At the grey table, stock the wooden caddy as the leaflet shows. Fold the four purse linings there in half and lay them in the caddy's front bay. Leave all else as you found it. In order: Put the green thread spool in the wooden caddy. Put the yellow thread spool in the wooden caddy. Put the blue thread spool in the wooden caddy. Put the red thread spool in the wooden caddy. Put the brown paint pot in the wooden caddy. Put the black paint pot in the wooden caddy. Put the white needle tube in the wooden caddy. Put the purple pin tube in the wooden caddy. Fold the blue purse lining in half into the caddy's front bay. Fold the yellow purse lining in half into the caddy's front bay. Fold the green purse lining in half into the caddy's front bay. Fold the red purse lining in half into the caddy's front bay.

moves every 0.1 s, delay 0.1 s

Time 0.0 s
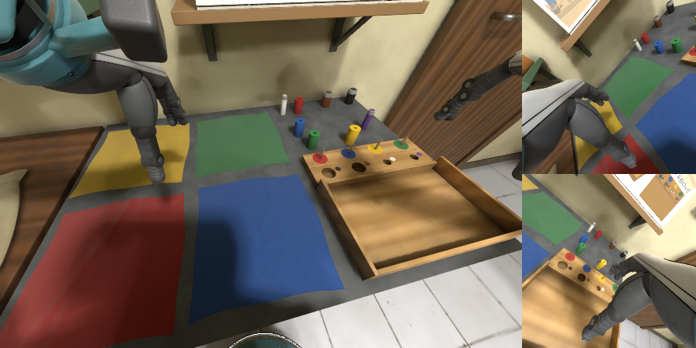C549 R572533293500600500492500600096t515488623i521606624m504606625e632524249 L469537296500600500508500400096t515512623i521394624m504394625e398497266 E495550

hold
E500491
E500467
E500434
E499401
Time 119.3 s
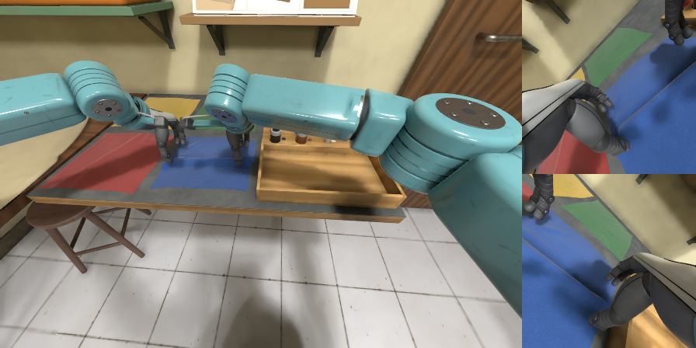C546 R487575344500600499508501600066t515506625i521587626m504587625e553529290 L441575347500600499493499400066t515494624i522413626m504413625e384528274 E504546

R500509500 L500509500
R500509500 L500509500
R500508500 L500508500
R500506500 L500506500
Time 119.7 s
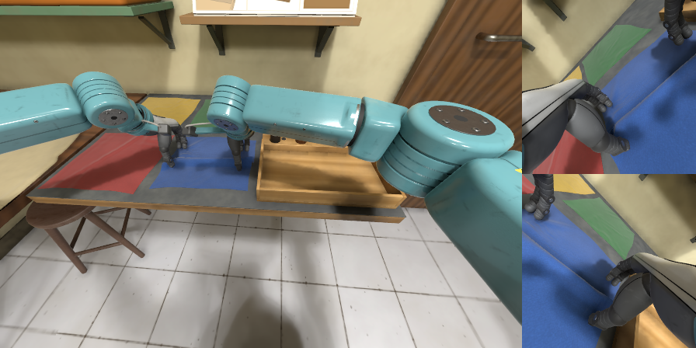C546 R487579344500600499508501600066t515506625i521587626m504587625e553531290 L441579347500600499493499400066t515494624i522413626m504413625e384529274 E504546

R500505500 L500504500
R500504500 L500503500
R500503500 L500502500
hold
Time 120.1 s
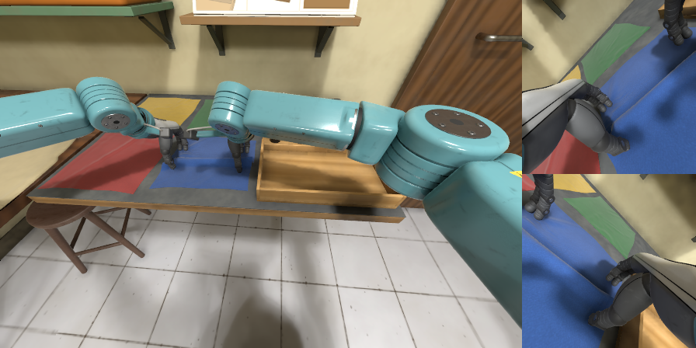C546 R487581344500600500508500600066t515506625i521587626m504587625e553532290 L441581347500600499493499400066t515494624i522413626m504413625e384530274 E504546

L500502500500500500500
hold
Li499500500
Lm500499501
Rt500505500i500496500m500494501 Lt500494500i500505500m500505501
Rt500511500i500490500m500489501 Lt500488500i500511500m500511500
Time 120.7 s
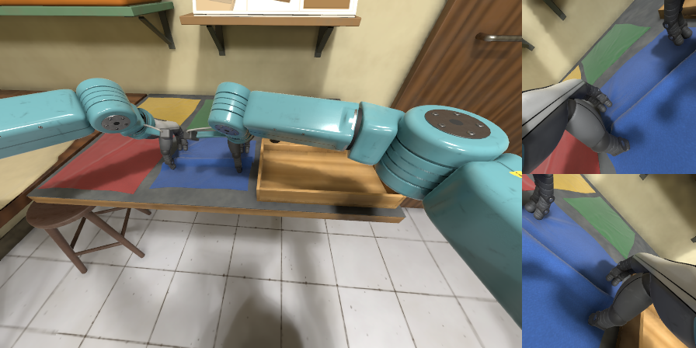C546 R487581344500600500508500600066t515506625i521587626m504587625e553532290 L441581347500600500493500400065t515493624i521413626m504413625e384531274 E504546

Rt500511500i500489500m500488500 Lt500488500i500511500m500512500
Rt500510500i500489500m500500499 Lt500489500i500512500m500500499
Rt500510500i500487500 Lt500490500i500512500m500496500
Rt500510500i500487500m500504500 Lt500491500i500513500
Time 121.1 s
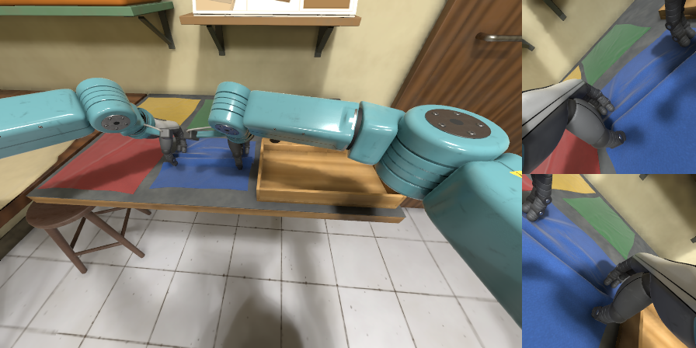C546 R487581344500600500508500600047t515517625i521575626m504583625e553532290 L441581347500600500493500400043t515480624i521426626m504418625e384530274 E504546

Rt501510499i500490499 Lt500490500i500508499
Rt500502499i500494498m500499500 Lt500497499i500507498m500504500
Rt501509498i500489497m500493500 Lt501487496i500512496m500510499
Rt502517495i499484496m500490499 Lt502479492i499517495m500514498
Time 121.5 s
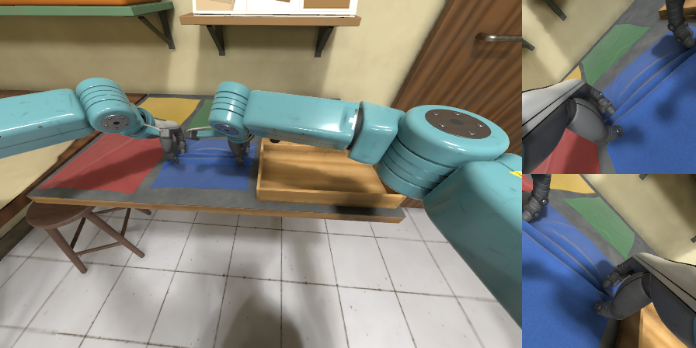C546 R487581344500600500508500600035t515527624i521568626m504585625e553532290 L441581347500600500493500400031t516471624i521434625m504416625e384530274 E504546

Rt502523492i499483494m500487498 Lt502479492i499515495m501513498
Rt502518493i499487495m500489498 Lt501486495i499510497m501509499
Rt501512496i500491497m500492499 Li500510497m500505499
Ri500490497m500494500 Lt501487495i500511496m500504499
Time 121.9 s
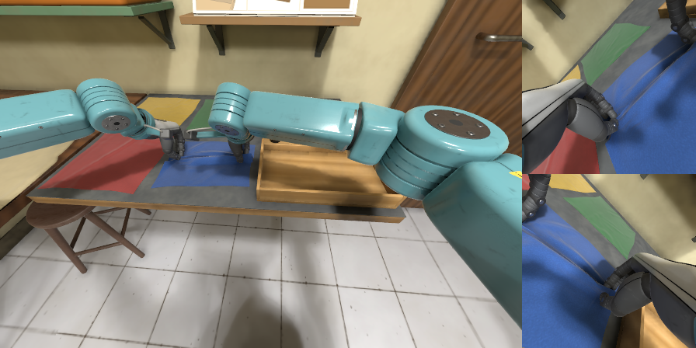C546 R487581344500600500508500600008t516541620i520555622m504575624e553533290 L441581347500600499493499400006t516458620i520445623m505430624e384530274 E504546

Rt502512495i500488496m500495499 Lt502485494i500513495m500504499
Rt502514494i499487495m500496499 Lt501486495
Ri499486495m500496499 Lt501488495i499512496m500502500
Rm500498500 Lt501491497i498511497
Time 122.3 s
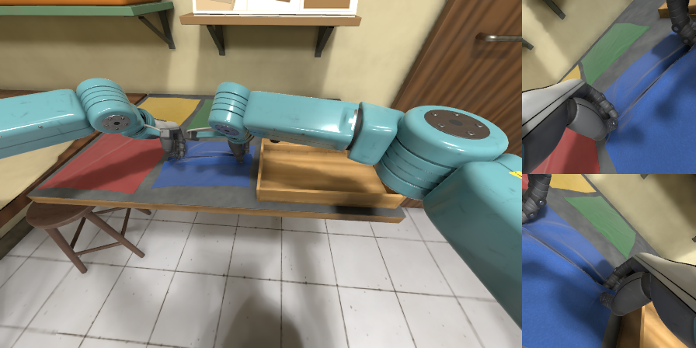C546 R487581344500600499508501600004t515542621i521555623m504568623e553533290 L441581347500600499493499400000t515456621i522445624m504435623e384531274 E504546

Rt502513495i499487495 Lt502495498i498509497m500500501
Rt502512496i498488496m500500501 Lt502497499i499506498m500499501
Rt502509498i498490497 Lt502500501i500505499m500498502
Rt502510497
Rt504518492i499484493m500496499 Lt503490497i499510497m500502500
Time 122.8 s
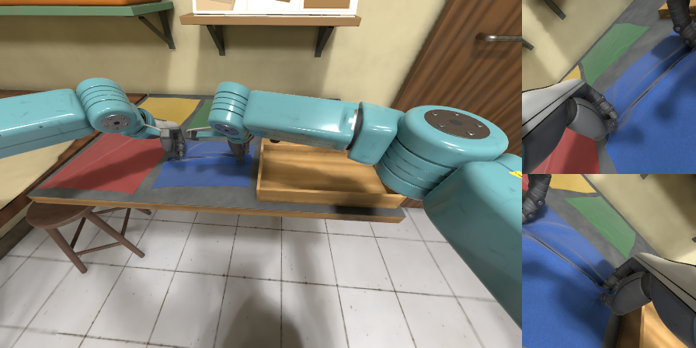C546 R487581344499600499508501600003t514542622i521553624m504566623e553533290 L441581347500600499493499400002t514457621i521447624m504435624e384530274 E504546

R501501501t504519492i499483493 L500501500t504480491i498515493m500507497
Rm500496499 Lt504480491i498516493
Rt505517492i496485493 Lt504480491
Ri495486494m500497500 Li501517492m500502500
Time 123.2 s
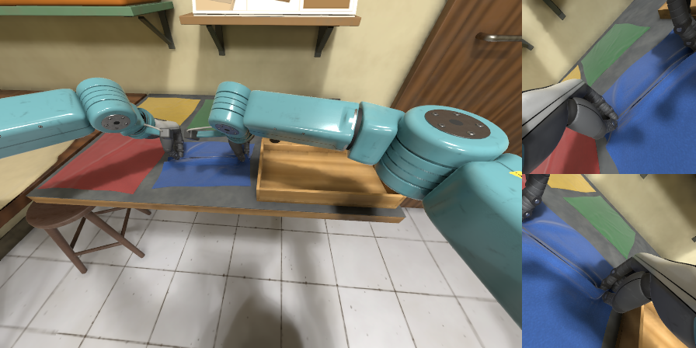C546 R487581344500600499508501600000t512548620i525549624m504563623e553532290 L441581347500600499493499400000t513457622i519447625m504440622e384530274 E504546

Rt506514494 Lt506480491i501518492
Ri497484493 L499501500
R501501500t509515494i499483492m501495498 Lt505484492m500501500
Ri499483492 Li497512494m500502499
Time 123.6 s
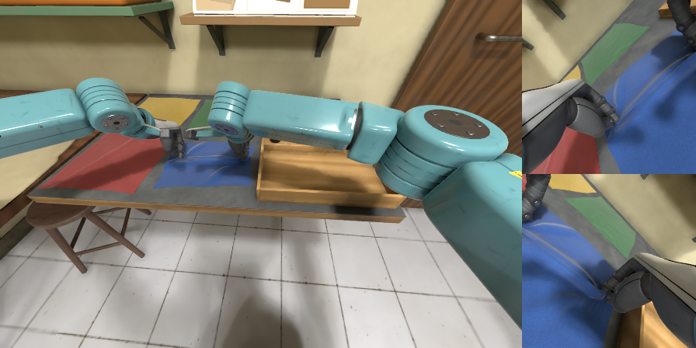C546 R487581344500600499508501600000t509549620i521550625m504564624e553532290 L441581347500600499493499400000t512450620i522453623m504441622e384530274 E504546

Lt505487494m500503499
Rm500494498 Li497510495
Rt509515493i499484492 Lt505490495
Lt505490495i498510495
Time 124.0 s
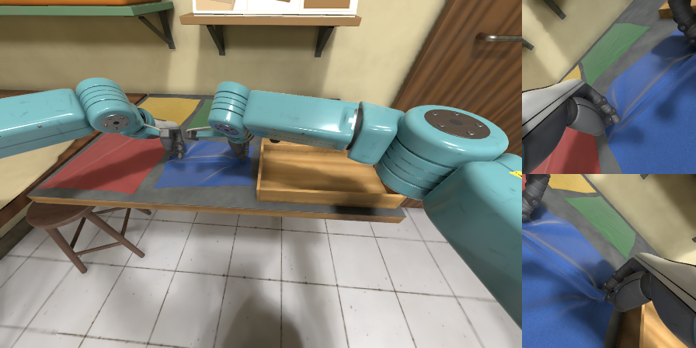C546 R487581344500600499508501600000t508549620i520549624m504564624e553532290 L441581347500600499493499400000t513446618i522456622m504440623e384530274 E504546

Lm500504499
Li499511495
Lt507489495
hold
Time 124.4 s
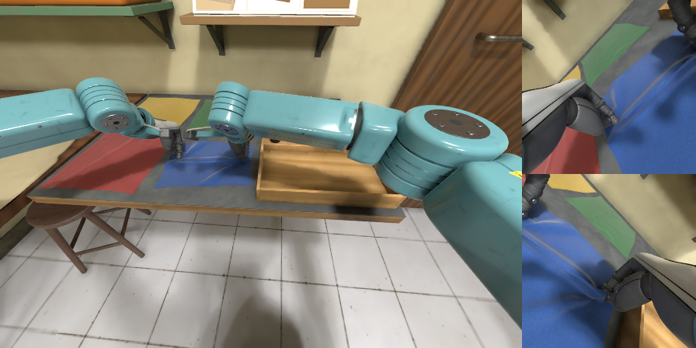C546 R487581344500600499508501600000t508549620i520548624m504564624e553532290 L441581347500600499493499400000t510446618i519456622m504440624e384530274 E504546

Li499511495
Lm501505498
R501499500 L500499500
R501497500 L500497500t507488494i499512494
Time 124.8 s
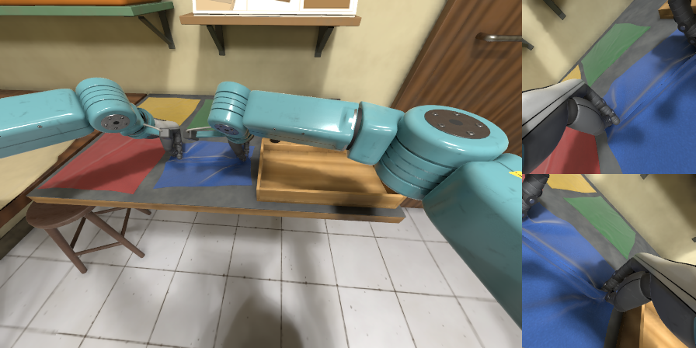C546 R487581344500600499508501600000t508549620i520548624m504564624e553532290 L441581347500600499493499400000t511447619i520456623m504441623e384530274 E504546

R500495500 L500495500
R500493500 L500493500
R499492500 L500492500
R500492500 L500492501m500505498
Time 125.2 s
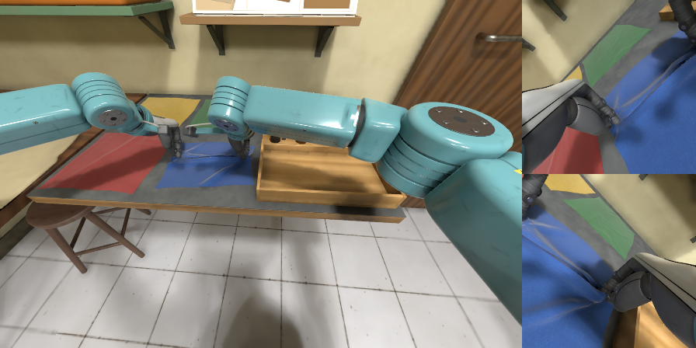C546 R487579344500600499508501600000t508549620i520547624m504564624e554532290 L441579347500600499493499400000t511447619i521457623m504440624e384530274 E504546

R499491500i499485493 L500492501
R500491501 L501491500
R500494500
R500498500 L500497500
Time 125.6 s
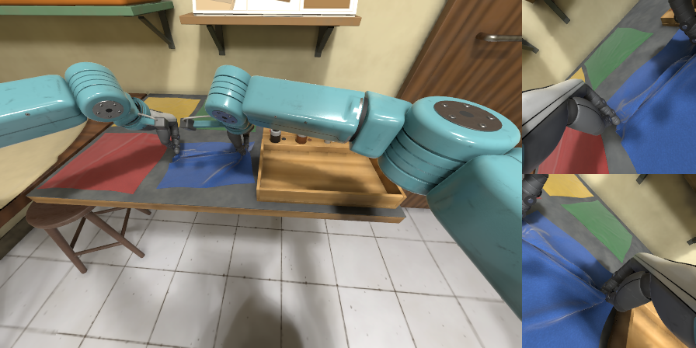C546 R487575344500600499508501600000t508549620i520546624m504564624e553530290 L441576347500600499493499400000t511447619i521457623m504440624e384529274 E504546

Lt506489495i499509495
R500500500 Lt504496498i500505498m500502499
Lt503503501i501500500m500499500
Lt503509503i502496501m500497501
Lt502507503
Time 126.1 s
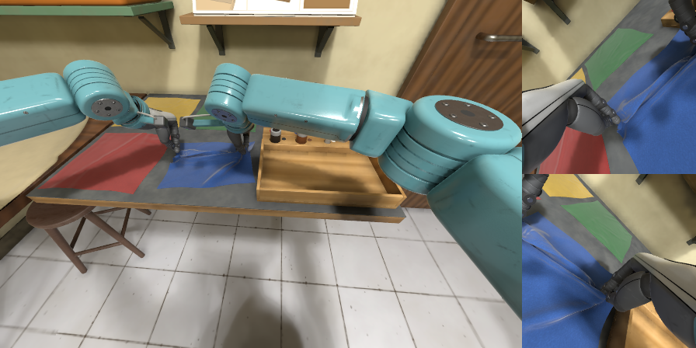C546 R487575344500600499508501600000t508549620i520546624m504564624e553530290 L441575347500600499493499400000t511448619i522455624m504440624e384528274 E504546

Rt509512495i499489495m500495499 Lt502506502i502492503m500497501
Rt508494502i500507501m500505501 Lt502518504i503483505m500490502
Rt507468506i501531504m500519502 Lt500531503i503466505m500484501
Rt507457505i501539502 Lt502535501i500465501m500481500
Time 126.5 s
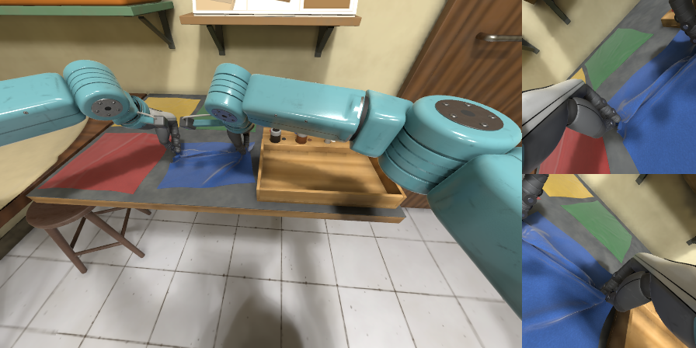C546 R487575344500600499508501600000t508549620i520546624m504565624e553530290 L441575347500600499493499400001t511458622i523448626m504434626e384528274 E504546

Rt507458502i500533500m500516500 Lt502527499i500475499m500485499
Rt502479499i500519498m500510499 Lt502516499i498485497m500488499
Rt500493499i500508499 Lt501507500i498493498
Lm500497500
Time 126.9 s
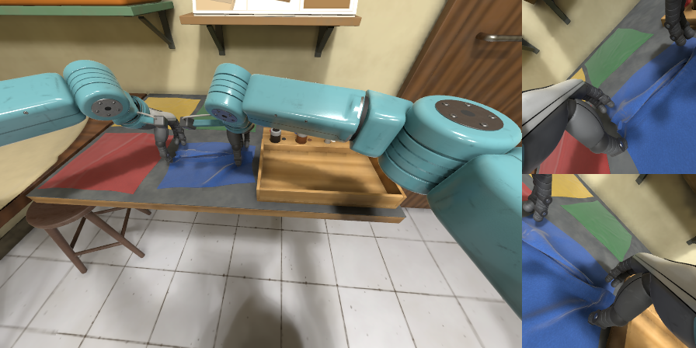C546 R487575344500600499508501600066t516505624i521586626m504586626e553530290 L441575347500600499493499400065t513493623i524414627m504413625e384528274 E504546

Li499499499
Lt501500500
Lt501500501i499500499
R500499500 L500499500
R500498500 L500498500
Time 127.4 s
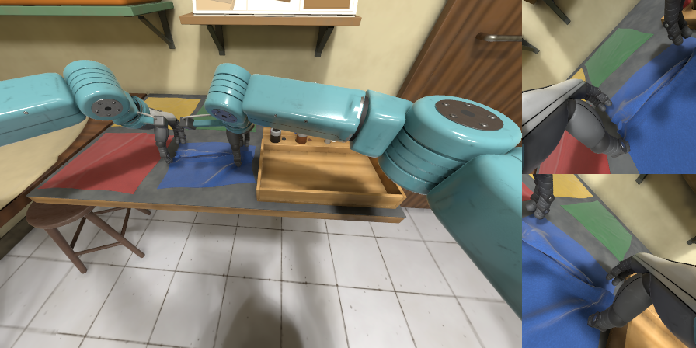C546 R487575344500600499508501600070t515504624i521589625m504589625e553530290 L441575347500600499493499400070t515496624i521411626m504410625e384528274 E504546

R500496500 L500497500
R500496500 L500496500
R500496500e500493499 L500496500
R500496500e500493499 L500496500
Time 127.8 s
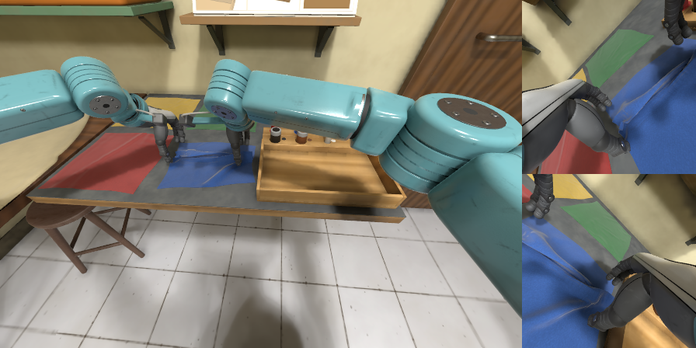C546 R487573344500600499508501600070t515504624i521589625m504589625e553529290 L441573347500600499493499400070t515496625i521411625m504410625e384528274 E504546

R500496500e499497500 L500497500
R500497500 L500497500
R500497500 L500497500
R500497500 L500497500
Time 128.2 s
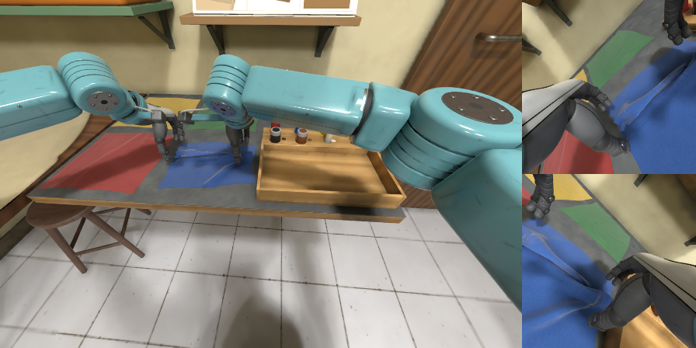C546 R487572344500600499508501600070t515504624i521589625m504589625e553527290 L441572347500600499493499400070t515496625i521411625m504410625e384528274 E504546

L500498500
hold
hold
R500500502499500500500t500504500i500498500m500498500 L500500502i500502500m500502500
R500500504t500509500i500493500m500493500 L501500504499500500500t500495500i500508500m500507500
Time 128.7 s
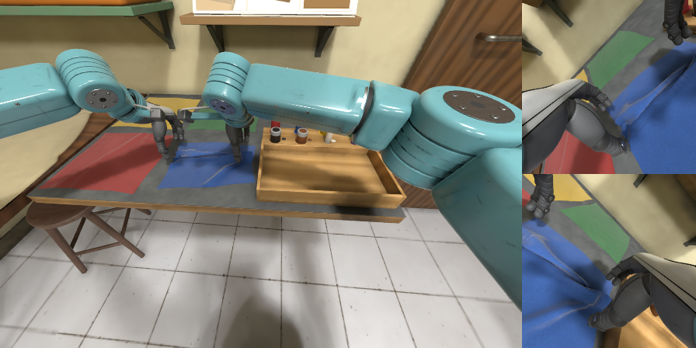C546 R487571344500600499508501600070t515504624i521589625m504589625e553527290 L441571347500600499493499400070t515496625i521411625m504410625e384527274 E504546

R501500506498500500500t500514500i500488500m500488500 L501501506498500500500t500490500i500512500m500512500
R501500507498499500500t500512500i500488500m500488500 L501501506497500500500t500490500i500512500m500512500
R501500507497499500500t500511500i500488500m500488500 L501500507497500500500t500490500i500512500m500512500
R501500507497500500500t500509500i500488500m500488500 L501500507498500500500t500491500i500512500m500513500
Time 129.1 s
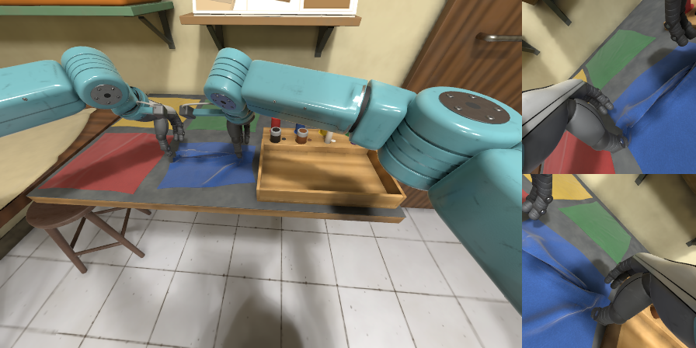C546 R488571346500600497507503600046t515517624i521578625m504578625e552527290 L441572349500600497493497400051t515488625i521423625m504422626e386527276 E504546

R501500507497500500500t500509500i500488500m500488500 L501500507498500500500t500490500i500512500m500513500
R501501507498500500500t500509500i500494500m500495500 L501500507497500500500t500489500i500505500m500506500e507495506
R501501507498500500500t500503500i500495500m500495500 L501501507497500500500t500489500i500505500m500505500
R500500507497500500500t500503500 L501501507498500500500t501494498i500506499m500504499
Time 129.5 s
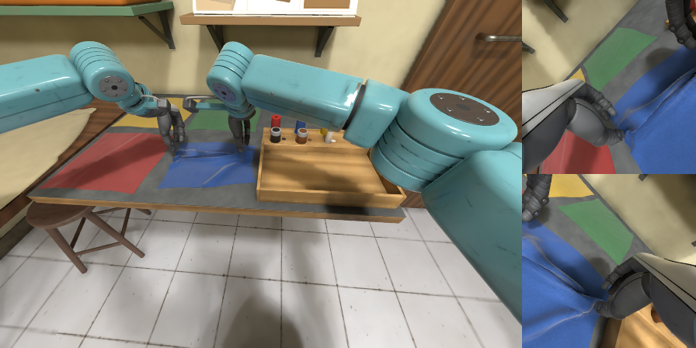C546 R488572349500600492507508599022t515528624i521564626m504564625e549528289 L442572352500600493493493401025t515476625i521436625m504436626e389526278 E504546

R500500507497500501500i500498499m500499499 L501501507498500500500t500498500i500502500m500502500
R501501507498500501500t501510498i500493498m500497499 L501500508497500501500t500497499i500502499m500501499
R501501507497500500500t500501500i500499500m501500500 L501500508497500501500t501489497i500505498m500503498
R501501508497500500500t500505499i500497500m500498500 L501501508497500500500t499500500i500499500m501500500
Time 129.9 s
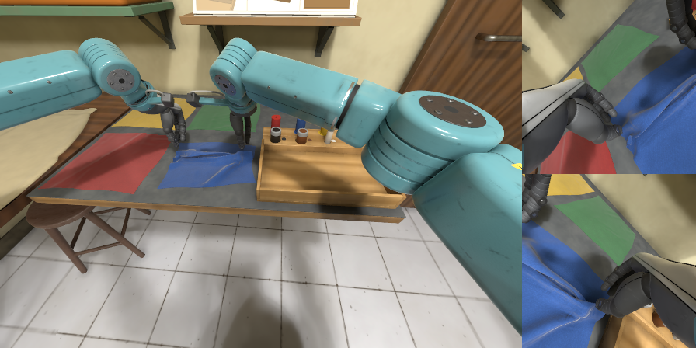C546 R488572351499599489507511599016t515530624i521561625m504562625e546528289 L442572354500599489493490401016t515470624i521440625m504439625e392526281 E504546

R501502509497500500500t499498501i500503501m500500501 L501503508496500500500t500497499i500502500m500501500
R501504510496500500500 L501504509496500500500t500494498i500504499m500502500
R500505509496500500500m500501500 L501505509496500500500t500502501i500498501m500499501
R500505507497500500500 L500505508497500500500
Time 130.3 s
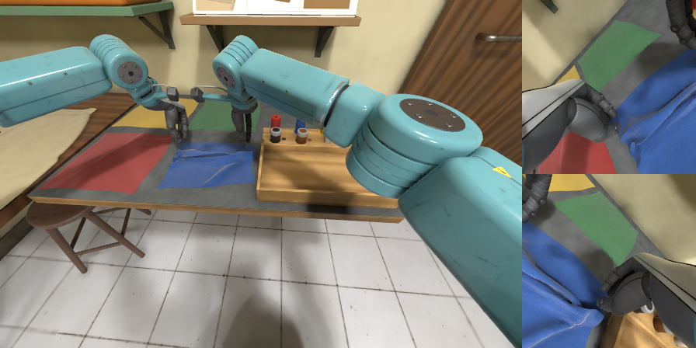C546 R489573355499599483507517598012t515533624i521560625m504561626e539528287 L442573358499599483493483402006t516463622i521443624m504441624e396526284 E504546

R501505505498500500500 L501505505498500501500
R501505504 L501505504498500501500i500498500
R500506502 L500506502
R500507501500500500500 L500507501
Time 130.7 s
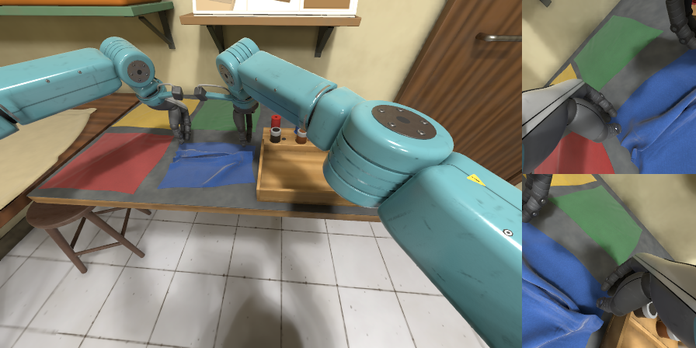C546 R489575357499598479507521598014t515533625i521561625m504562625e533529285 L443575360499598479493479402013t515467624i521439625m504439626e399526287 E504546

R500507500 L499507500
R500507500 L500507500
R500506500 L500507500
R500506500 L500506500
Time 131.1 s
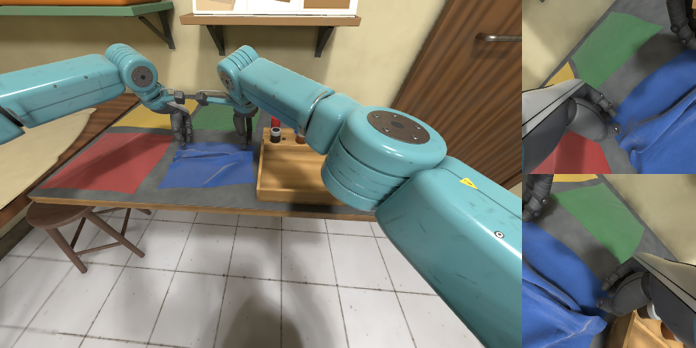C546 R489578357499598479507521598014t515533625i521561625m504562625e533530285 L443578361499598479493479403013t515467624i521439625m504439626e399528287 E504546

R500505500 L500505500
R500505500 L500505500
R500504500 L500504500
R500503500 L500503500
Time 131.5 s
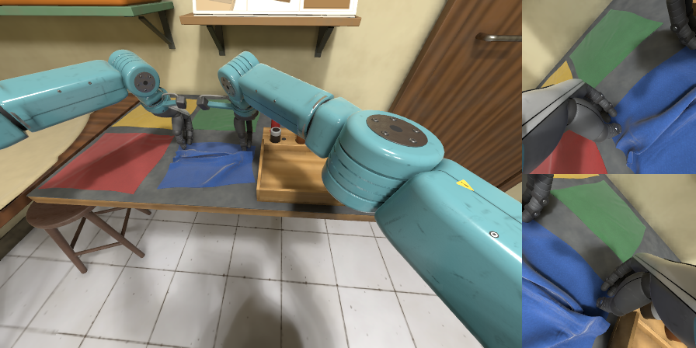C546 R489580357499598480507521598014t515533625i521561625m504562625e533532286 L443580361499598479493479402013t515467624i521439625m504439626e399529287 E504546

hold
hold
B505500500
Li500499501m500499500 B517500500
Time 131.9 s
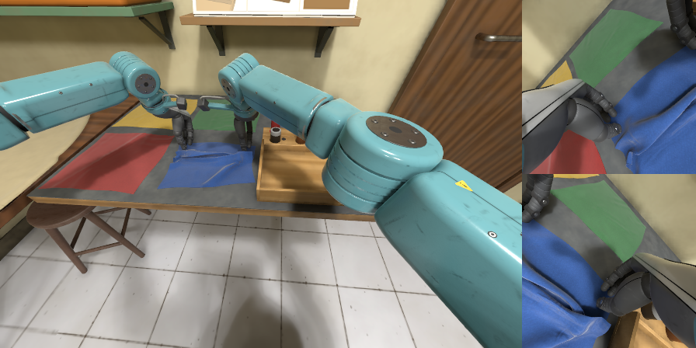C545 R489580357499598480507520598013t515533625i521561625m504562625e533532286 L443580361499598479493479402013t515467624i521439625m504439625e399529287 E504546

B532500500
Ri500502500 B540500500
Ri500503501 B536500500
Ri500505502 Li500495501 B522500500
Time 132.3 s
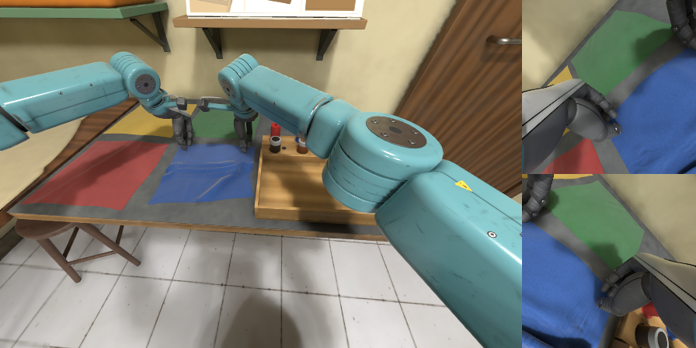C546 R489581357499598480507521598011t515533625i521558624m504560624e533532283 L443581361499598479493479402011t515467624i521443625m504440625e399529285 E504546

Ri500506502 Li501494502
Ri500508502m500503502 Li501493502m499497501
Ri501508502 Li501493502
Li500494501m500499500
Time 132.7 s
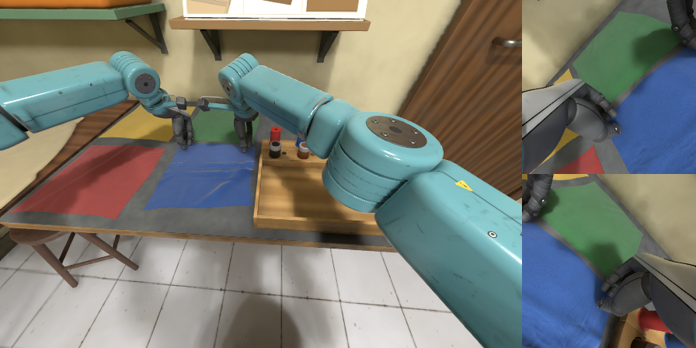C545 R489580357499598480507520598014t515532625i521560625m504562625e533532286 L443580361499598479493479402014t515467624i521440626m504438625e399529288 E504546

Lm500501500
Ri500505501
hold
Rm500499500
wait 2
R500498501 L500498501
R500495501 L500495501
